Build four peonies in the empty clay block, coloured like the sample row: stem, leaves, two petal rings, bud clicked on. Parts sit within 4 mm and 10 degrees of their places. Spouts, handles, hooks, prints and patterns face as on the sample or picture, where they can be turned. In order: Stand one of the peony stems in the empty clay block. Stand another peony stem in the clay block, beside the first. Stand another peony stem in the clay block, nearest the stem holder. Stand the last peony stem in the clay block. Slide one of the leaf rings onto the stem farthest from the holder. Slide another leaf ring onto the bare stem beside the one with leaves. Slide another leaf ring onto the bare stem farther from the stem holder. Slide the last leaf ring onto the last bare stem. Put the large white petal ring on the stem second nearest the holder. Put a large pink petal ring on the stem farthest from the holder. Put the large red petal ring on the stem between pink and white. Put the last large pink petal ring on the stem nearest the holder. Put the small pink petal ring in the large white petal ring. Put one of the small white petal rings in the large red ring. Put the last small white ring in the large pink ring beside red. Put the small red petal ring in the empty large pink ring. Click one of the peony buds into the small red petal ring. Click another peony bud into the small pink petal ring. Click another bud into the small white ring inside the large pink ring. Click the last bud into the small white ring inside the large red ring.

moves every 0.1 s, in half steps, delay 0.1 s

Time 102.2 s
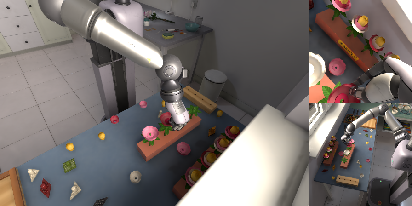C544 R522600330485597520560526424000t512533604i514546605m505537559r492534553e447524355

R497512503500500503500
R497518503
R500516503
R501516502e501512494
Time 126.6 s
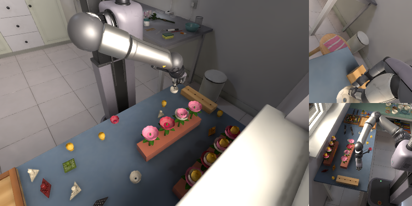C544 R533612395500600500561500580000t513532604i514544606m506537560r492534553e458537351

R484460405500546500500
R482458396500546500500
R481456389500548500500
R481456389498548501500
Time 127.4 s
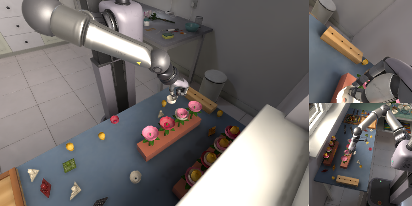C544 R526597358500600500595500532000t513532604i514544606m506537560r492534553e435528352

R490478434498546501500
R492484442497542500500
R489496436497530500500
R488506425500518500500
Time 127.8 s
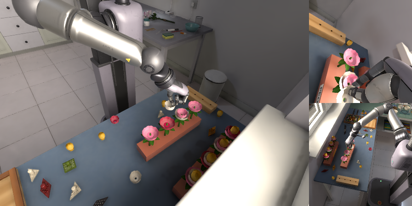C544 R524594346500600500600500506000t513532604i514544606m506537560r492534553e432524355

R489524436
R494534461500502500500
R499530486
hold
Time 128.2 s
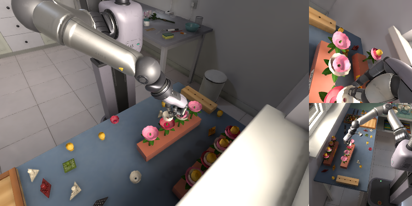C544 R522597336500600501600500501000t513532604i514544606m506537560r492534553e432528353

hold
hold
R500506503
R501512504
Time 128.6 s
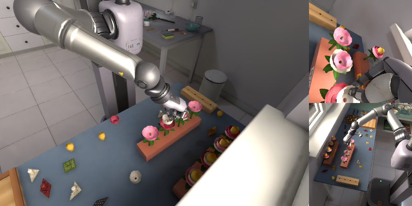C544 R522599336500600500600500501000t513532604i514544606m506537560r492534553e433529352

R502516506
R503514503
R501514502
R501512502
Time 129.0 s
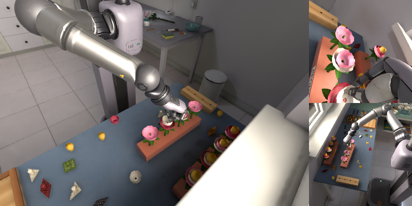C544 R522601336500600500600500501000t513532604i514544606m506537560r492534553e433529352

hold
hold
hold
R500500503i500499499m500500499r500500499
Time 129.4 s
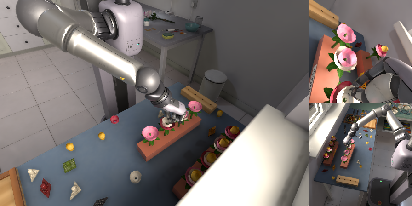C544 R522603336500600500600500501000t513532604i514544606m506537560r492534553e434530352

Rt500501500i500499500r500500499
Rt500499500i500501500m500500501r500500501
Rt500497500i500502500m500500501r500500501
Rt500496500i500503500
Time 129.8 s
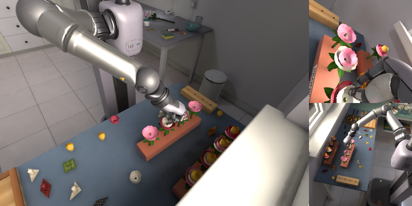C544 R522603336500600500600500501000t512531604i514545606m506537560r492534553e434530352

R501494502t500496500i499507501
R499478498t500494500i498511500m500500501r500500501
R492462491t500497500
R475460463i499506499m500500502r500500502
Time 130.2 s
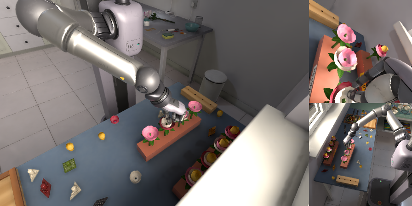C544 R522602336500600500600500501005t512526604i513550607m506537561r492534554e433529352

R454470434e458528496
R437486407e452544492
R427500392
R423516387
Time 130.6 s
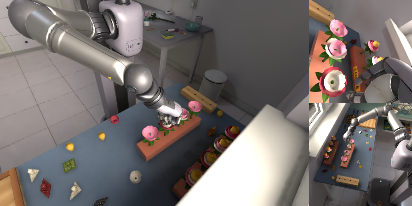C544 R516597326500600500600500501008t512525604i513554606m506537562r492534555e427533352

R426532390
R432558401
R442582413
R457604437
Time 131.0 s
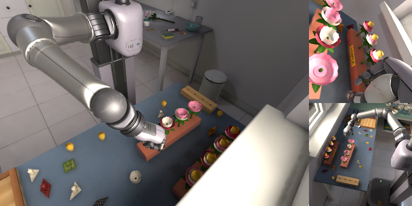C544 R502604305500600500600500501008t512525604i513554606m506537563r492534555e425544349

R471612459
R486600480
R494576492
R499544498
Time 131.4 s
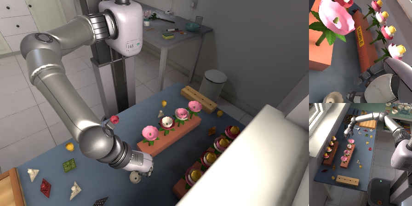C544 R497622297500600500600500501008t512525604i513554606m506537563r492534555e429552347

hold
hold
R500498503
hold
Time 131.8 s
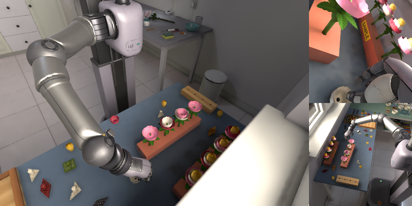C544 R497626297500600500600500501008t512525604i513554606m506537563r492534555e430554347

hold
R500514503t500505500i501494500
R501530502
R501528502t500505500i501493500
R501516502t500504500i501493499
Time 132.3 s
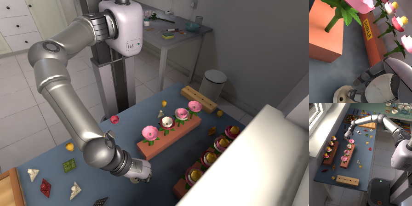C544 R497629297500600500600500501002t512529604i513549606m506537563r492534555e430555347

Rt500504500i501494499
Rt500504500
Rt500501500i500499500
R500496503t500502499i500498499m500500499r500500499
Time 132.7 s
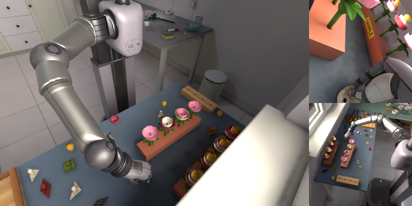C544 R497631297500600500600500501000t512532605i514544606m506537563r492534555e431556347

R500482503i500497499m500500498r500500498
R500464503t501503499i501496499m500500497
R501436504r500500498
R504414507
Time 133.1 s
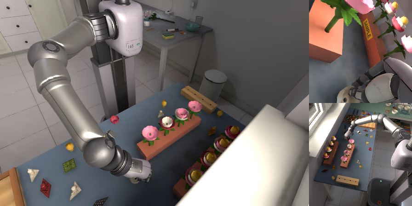C544 R497626297500600500600500501000t513532604i514544606m506537560r492534553e430553347

R507396518t500504499i500497499e469452512
R512386531e467450514
R518388550e464450516
R525394565e468448518
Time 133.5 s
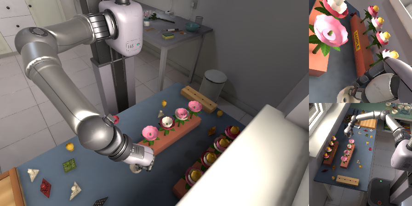C544 R498610301500600500600500501000t512532604i514544605m506537559r492534553e426547348

R533412584e468452521
R537432596e474460519
R537462596e483470514
R533488584e489482509
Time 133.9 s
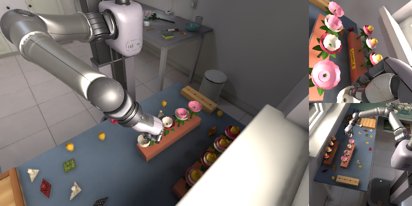C544 R504595317500600500600500501000t512532604i514544605m506537559r492534553e420537352

R522514559
R512530534
R506526513
hold
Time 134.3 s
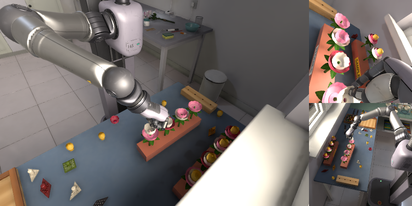C544 R507598324500600500600500501000t512532604i514544605m506537559r492534553e419536353

hold
hold
hold
R501506504
R502512506
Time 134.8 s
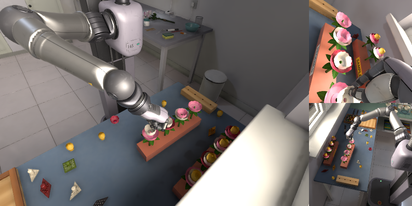C544 R507599324500600500600500501000t512532604i514544605m506537559r492534553e420537352

R502516506
R501514504
R500512503
R500512503
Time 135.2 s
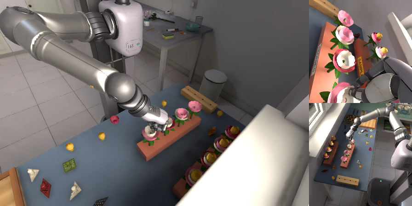C544 R508602325500600500600500501000t512532604i514544605m506537559r492534553e420537352

hold
hold
R501500502
hold
hold
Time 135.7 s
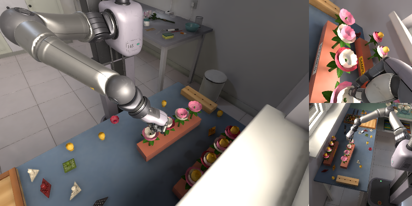C544 R507603325500600500600500501000t512532604i514544605m506537559r492534553e420538352

Rt501502499
R501500502t500501500i500499500
Rt500499500i500501500
Rt500498500i500502500
Rt500497500i500503500
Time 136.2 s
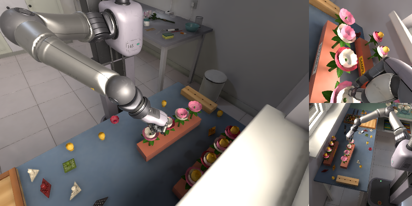C544 R508603325500600500600500501000t512530605i514543605m506537559r492534553e420538352

R500494503t500496500i499506500
R498480504t500493500i498515501m500500501r500500501
R494466508t500495500i498513501m500500502r500500502
R475466523t500498500i499507499
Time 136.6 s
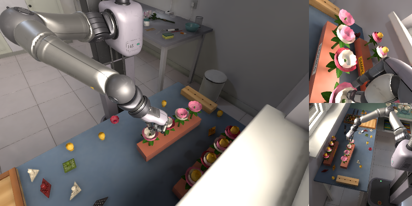C544 R507602325500600500600500501006t512526605i513550607m506537560r492534553e420537352

R456474541500498500500i500501499r500500502
R445488550500488500500m499500501
R442500555500474500500
R436510560500464500500
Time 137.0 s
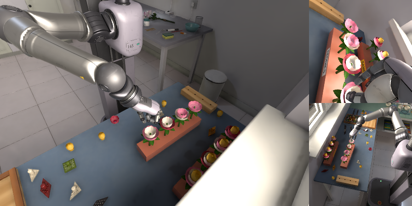C544 R500598331500600500600500504008t512525605i513554606m505537562r492534555e412538355

R425516569501460502500
R415522577501460502500
R411526581500460500500
R417532575500458500500
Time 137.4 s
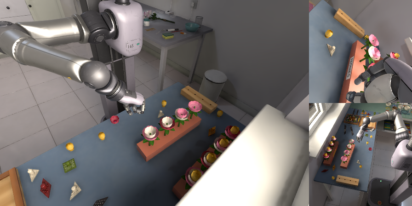C544 R485601344500600500595500530008t512525605i513554606m505537562r492534555e395554363

R426538568500458503500
R434550562500466503500e463588556
R439564555501478502500
R450580543
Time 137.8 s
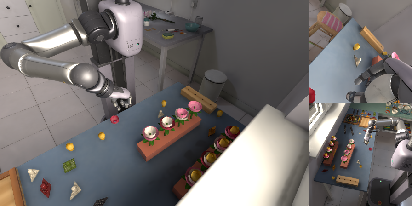C544 R474608354500600499588500548008t512525605i513554606m505537562r492534555e389568370

R463590533501496502500
R478582521
R490564510
R498538504
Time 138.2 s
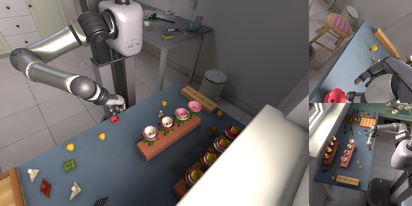C544 R467623360500600500586500551008t512525605i513554606m505537562r492534555e384577380

hold
Re501506502
hold
hold
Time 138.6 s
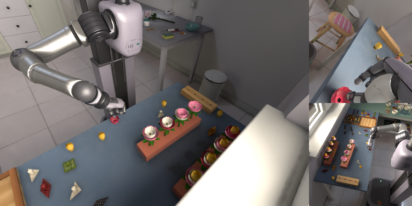C544 R467626360500600500586500551008t512525605i513554606m505537562r492534555e384578380

hold
R503518497t501506500i501494500
R505532496
R503530497497500500500i501493500
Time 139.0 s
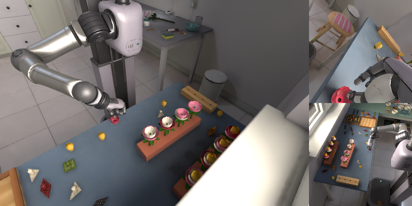C544 R468629359500600500586500551003t513528605i513550606m505537562r492534555e385578380

R503516500t500506500i501493500
Rt500505500i501494499
R501500502500500500500t499505500i500495499
Rt500503499
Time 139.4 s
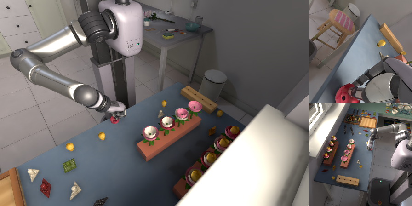C544 R468631359500600499586500551000t513533605i514545606m505537562r492534555e385578379

R503496500i500496499m500500499r500500499
R503482500m501500498r500500498
R507462502
R523438502m500500498r500500498
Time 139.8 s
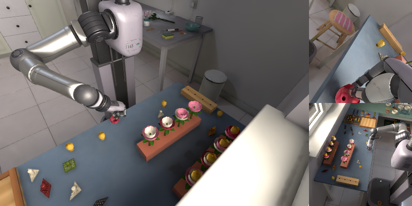C544 R468628359500600499586500551000t512532605i514544606m505537560r492534554e385577379

R545420502
R575414500500504500500
R601420500500508500500
R617434500500514500500
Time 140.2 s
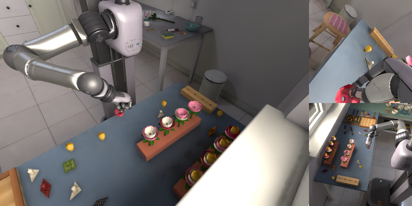C544 R479614359500600499587500549000t512532605i514543606m505537559r492534553e390565368

R627444500500516500500
R631452502500516500500
R633456502502514499500
R636458502500512497500
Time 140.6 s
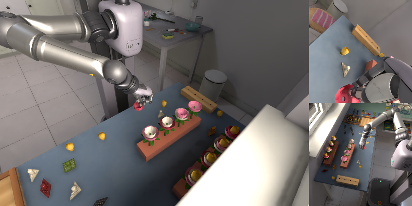C544 R497606359499600499591502542000t512532605i514543606m505537559r492534553e405542358

R636458502500512497500
R637458504500512497500e626456487
R637458504500512497500
R637460504500514497500
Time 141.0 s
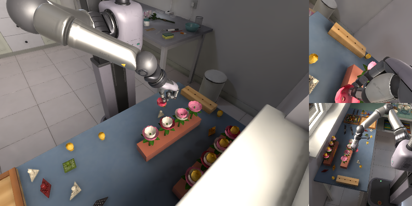C544 R523598359499600500594501535000t512532605i514543606m505537559r492534553e434527353

R635464504499516498500
R629480503499514498500
R619498503
R585522503
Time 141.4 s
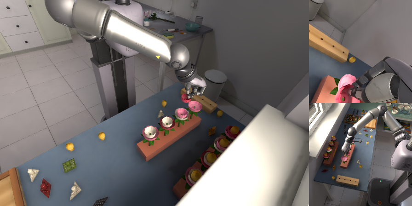C544 R543594359499600499596501528000t512532605i514543606m505537559r492534553e450524355

R550534501502502499500
R518530500
hold
hold
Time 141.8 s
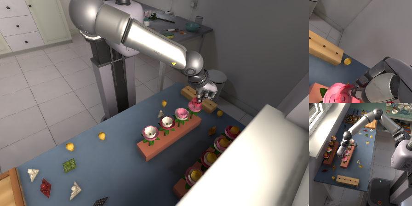C544 R552599359500600500596500527000t512532605i514543606m505537559r492534553e462528356

hold
hold
R501504502
R501510502
R501514502
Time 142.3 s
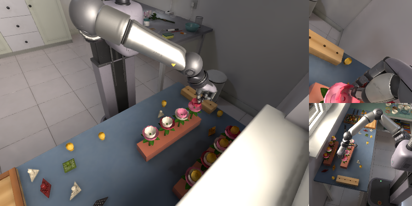C544 R552600359500600500596500527000t512532605i514543606m505537559r492534553e462529355

R501514502
R501514502
R500512503
R500508503
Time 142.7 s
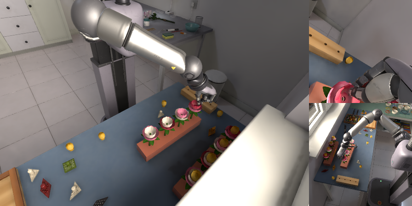C544 R552602359500600500596500527000t512532605i514543606m505537559r492534553e462530355

hold
Ri500499499
hold
hold
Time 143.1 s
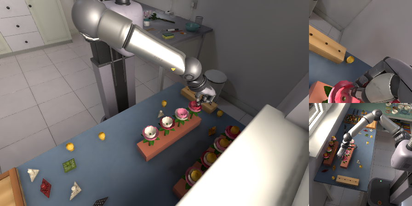C544 R552603359500600500596500527000t512532605i514543605m505537559r492534553e463530355

hold
Rt501502499
R500500503t500501500
Rt500499500i500502501
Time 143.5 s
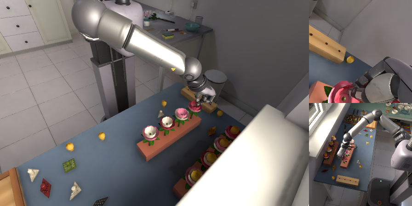C544 R552603359500600500596500527000t513531605i514542605m505537559r492534553e463530355

Rt500498500i499504501
R500498500t500497500i499506501
R500494500t500493499i498511500m500500501r500500501
R501486502i498512500m500500502r500500502
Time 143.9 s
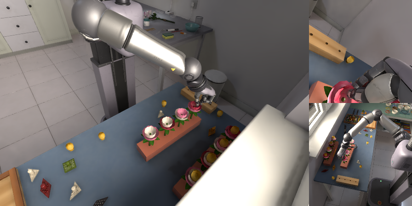C544 R552603359500600500596500527000t512528605i514544606m505537559r492534553e463530355

R500476503t500497499i499508499
R500472503
R500474503t500501500i500501500m500500501r500500501
R500482503
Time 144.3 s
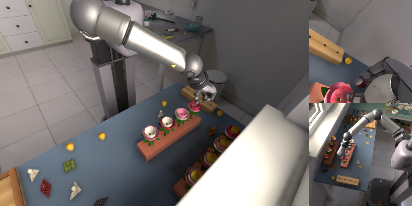C544 R552600359500600500596500527009t512524604i513554605m505537561r492534555e462529355

hold
hold
hold
hold
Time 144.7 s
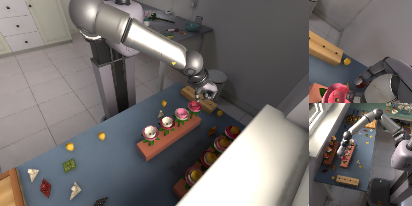C544 R552598359500600500596500527008t512525604i513554606m505537562r492534555e462528356

R501498502
hold
Rt500495501i500507501m500500505
Rt500483502i501518502m499506523
Rt500472501i503527501m498527539
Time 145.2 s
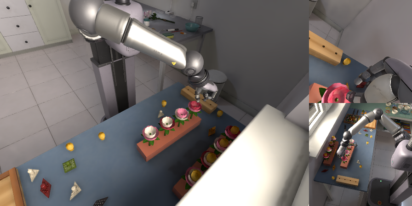C544 R552598359500600500596500527012t512523605i513557606m505537565r492534555e462528356

Rt500470498i504526498m498546536
Ri505519497m501546521
R500498503i505509497m502528504
Rm502513500
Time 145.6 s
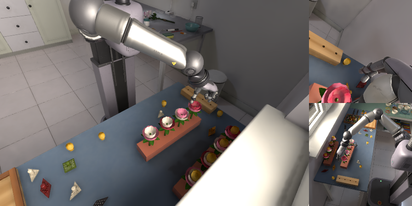C544 R552598359500600500596500527074t512494604i517584606m503576606r492534555e462528356

hold
hold
R515490509t500507501i500495501m500496500
R535484515t500515501i500484501m500489499
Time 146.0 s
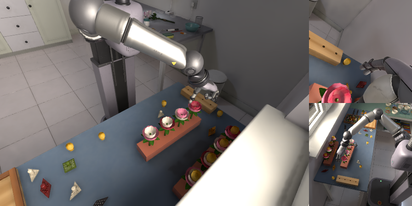C544 R552598359500600500596500527081t512490603i520589604m505589605r492534555e462528356

R567490528497506500500t500515501i500484501m500489500
R593506538497512500500t500512500i500487500m500488500
R611524544500516500500t500511500i500488500m500488500
R615538546500516500500t500506500i500494500m500488500
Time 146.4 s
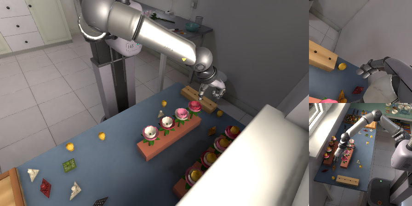C544 R562597363500600499597500524057t512505605i520572605m505577605r492534555e470527360

R608558544500514500500t500506500i500495500m500493500
R596574538499512498500t500504500i500497500m500495500
R574592530t500502500i500498500m500499500
R550600521t500502500i500498500m500499500r500500499
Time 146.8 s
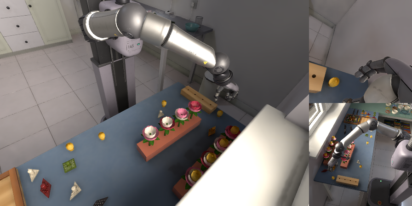C544 R582608370499600500599501515039t512513605i520564605m505566605r492534555e492540371

R527590511m500499500r500500501
R512570505t500502500m500498500r500500499
R504540502t500503500i500499500m500499500r500500501
R498518501t500501500i500501500m500499500
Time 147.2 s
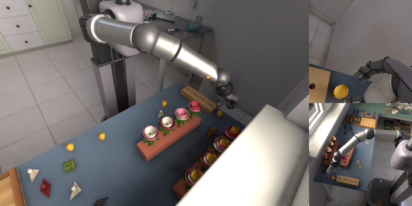C544 R587623372499600500599501514036t512515605i520563605m505564605r492534555e497550374

Ri500501500
Rt500499500
hold
hold
R498516501t500505500i500495500m500495500
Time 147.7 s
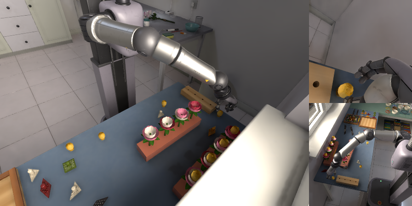C544 R587624372500600499599500514036t512515605i520564605m505564605r492534556e497551374

R497530503502500499500e501528494
R498530504t500505500m500495500
Rt500505500i500496500m500495500
Rt500505500i500496500m500495500
